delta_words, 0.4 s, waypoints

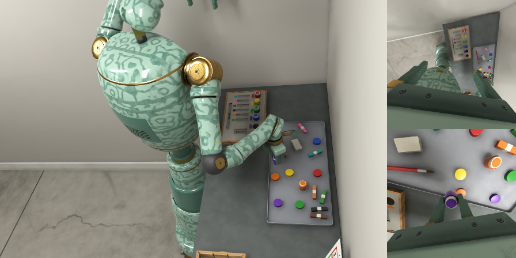R 59 1292 970, 0 100 0, 34 0 -94, 30. L -138 752 1385, 0 100 0, 84 0 -54, 110. Base. Camera 1390, -17 72 68, 97 23 0

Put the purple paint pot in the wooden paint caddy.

R left 37 away 161 ccw 1 close 9 L right 0
